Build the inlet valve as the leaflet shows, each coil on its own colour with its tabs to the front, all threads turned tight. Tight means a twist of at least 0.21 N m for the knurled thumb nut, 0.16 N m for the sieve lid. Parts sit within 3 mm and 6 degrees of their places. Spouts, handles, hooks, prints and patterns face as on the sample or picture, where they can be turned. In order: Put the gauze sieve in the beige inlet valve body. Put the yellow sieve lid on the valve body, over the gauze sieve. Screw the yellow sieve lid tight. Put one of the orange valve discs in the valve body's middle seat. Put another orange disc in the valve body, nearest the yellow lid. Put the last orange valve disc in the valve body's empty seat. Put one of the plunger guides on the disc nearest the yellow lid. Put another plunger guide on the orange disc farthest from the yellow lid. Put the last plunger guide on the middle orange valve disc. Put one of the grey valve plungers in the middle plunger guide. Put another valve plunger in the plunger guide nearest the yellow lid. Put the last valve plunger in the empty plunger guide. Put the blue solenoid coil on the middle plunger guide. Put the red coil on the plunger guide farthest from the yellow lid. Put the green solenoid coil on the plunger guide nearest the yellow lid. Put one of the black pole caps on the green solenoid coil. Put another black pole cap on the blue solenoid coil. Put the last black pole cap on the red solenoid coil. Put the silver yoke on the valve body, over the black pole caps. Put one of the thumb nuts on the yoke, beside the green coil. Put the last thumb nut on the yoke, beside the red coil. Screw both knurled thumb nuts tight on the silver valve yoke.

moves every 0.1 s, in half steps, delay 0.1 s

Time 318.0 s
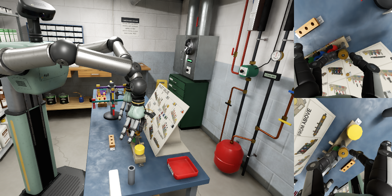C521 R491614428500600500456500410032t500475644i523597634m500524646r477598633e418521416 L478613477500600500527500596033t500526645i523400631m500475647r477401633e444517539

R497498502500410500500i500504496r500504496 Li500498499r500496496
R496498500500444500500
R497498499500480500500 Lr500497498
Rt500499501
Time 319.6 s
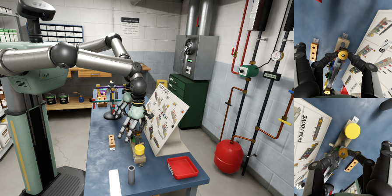C521 R491614428500600500429500429021t500479644i523596635m500518646r477596635e418523416 L478613477500600500590500544021t500520644i523407636m500482646r477404635e442511537

R497498502502600499500t500516494i500493505m500477490r500493505e505514511 L498498501500602500500i500507504m500518493
R497498502502598499500t500515495m500478491r500493504e503504512 L498498501500594500500t500489496i500507504m500517493e497496488
R497498502500600500500i500495503r500493504 L498498501500560500500t500490497i500507504m500516494r500504502
R497498502500600500500t500514495m500479492e504510510 L498498501500520500500i500507504r500505503
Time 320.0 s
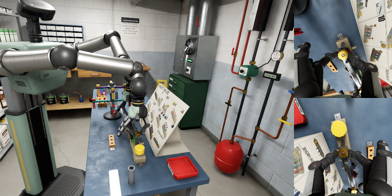C521 R491614428500600500400500506021t500480644i523588640m500519646r477586641e419526416 L478613477500600500596500472021t500520644i523416642m500482646r477411640e440508536

R497498502501602497500m500480492r500494503e501500506 Lt500491497i500506503m500515495r500505503
R497498502501592497500t500512495i500497502m500481492e501500506 Lr500505503
R497498502502556499500t500512496i500497502m500481493r500496502 Li500503501m500514495
R497498502500520500500m500482493r500496502 Lt500492497r500502501
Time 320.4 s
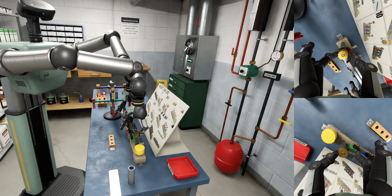C521 R491614428500600500423500564022t500480644i523585643m500519646r477581644e418525415 L478613477500600500596500470021t500520644i523422645m500481646r477417643e440507535

Ri500499500 Lm500513495
hold
Rt500509497i500501499m500487495r500499500 Lt500494498m500510497
Rt500503499i500501500m500495499r500501500 L498498501500498500500t500498499m500503499
R497498502500494500500t500499500m500501500 L498498501500494500500t500501500m500499500
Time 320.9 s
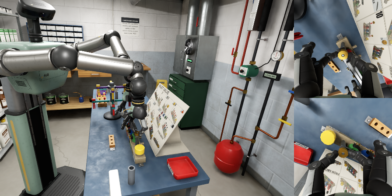C521 R491614428500600500424500565022t500479645i523583643m500519646r477578645e418526416 L478613477500600500596500471022t500521644i523423645m500481646r477418644e440507535

R497498502500482500500i500499501 L497498502500484500500
R497498502500468500500t500499500 L497498502500470500500t500501500
R496498500500440500500t500499500m500501500 L498500501500442500500t500501500m500499500
R496498500499416498500t500497500m500503500 L497500499500416500500t500503500m500497500
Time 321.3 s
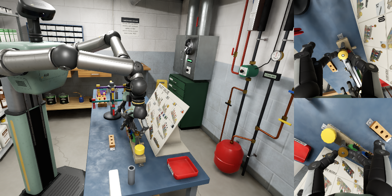C521 R491614429500600500416500554025t500478645i523584643m500521646r477580645e418525416 L478613477500600500599500483025t500522645i523423645m500480647r477418644e441508536

R497500499499406498500 L496498500499404498500t500503500m500496500
R497498499498406501500t500497500i500507495r500508495 L497498502501406497500
R496498500498404501500i500508495r500511494e503502512 L498498501500406500500m500499500
R496498500500402500500i500510494r500512493 L498498501500404500500t500501500i500488494m500499500r500490494
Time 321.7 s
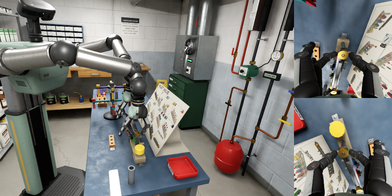C521 R491614428500600500402500481031t500475645i523586642m500524646r477583643e418521417 L478613477500600500583500556031t500525645i523423645m500476647r477418644e443516539

R496500500500404500500t500499500i500510493m500501500r500512492e503504508 L498498501500402500500i500486492r500487492e502510496
R496498500498404501500e504510510 L497498499502410499500t500501500i500486492r500487492
R496498500498404501500r500507494e505512511 L496498500502446499500i500487491r500490493
R496498500500404500500i500504496r500507494e504506510 L497498502500480500500i500490493r500494495
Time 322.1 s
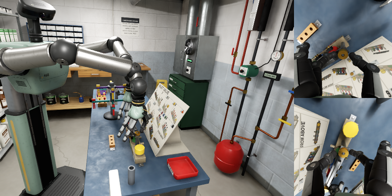C521 R491614428500600500433500426032t500474645i523596635m500524646r477595636e418520417 L478613477500600500535500594032t500525645i523411639m500475647r477406637e444517539

R497498502500406500500i500504496e501502506 Li500491494r500496496
R496498500500410500500 L498498501i500494495r500495496
R496498500500444500500i500507494r500502498
hold
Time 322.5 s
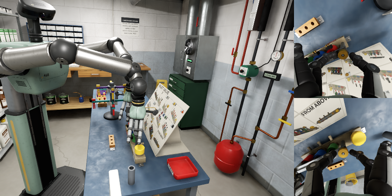C521 R491614428500600500503500400033t500474645i523597634m500524646r477602630e417519417 L478613477500600500526500597033t500526645i523399630m500475647r477399631e444518539

R496498500500498500500 Lr500499499
Ri500502498
Rt500501500m500499500 Lt500499500m500502500
Rt500505500m500496500 Lt500496500m500505500
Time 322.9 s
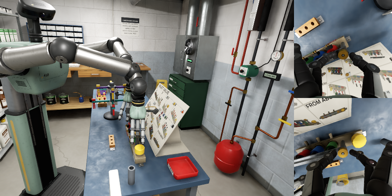C521 R491614428500600500506500400032t500475645i523603629m500524646r477602629e417518417 L478613477500600500526500597033t500526645i523398629m500475647r477398629e444518539

R496498500499502498500 L496500500499502498500m500505500
R496498500499506498500m500496500 L497500499499506498500t500496500m500505500
R496498500500516500500m500497499 L498498501500516500500m500505499
R497500499500550500500t500511496i500496503m500483494r500496503 L498498501500550500500t500491497i500503503m500515494r500504504
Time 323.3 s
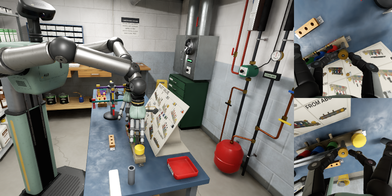C521 R491614429501600500502500400026t500478645i523603629m500521647r477602629e417518416 L478613477500600500530500595025t500522645i523398629m500480647r477397629e444518540

R497500499500582500500t500519492i500494505m500472487r500494505 L498498501500584500500t500484494i500505505m500524489r500506505e491478486
R496498500502598499500t500521491i500494505m500470486r500494505 L497498502501600502500i500506505r500506505
R494498501502600499500i500494505m500472487r500494505 L497498502501602502500i500506505m500522491r500506505
R494498501500600500500t500518493i500494505m500474489r500494505 L498496501500602500500t500487495i500506505r500506505
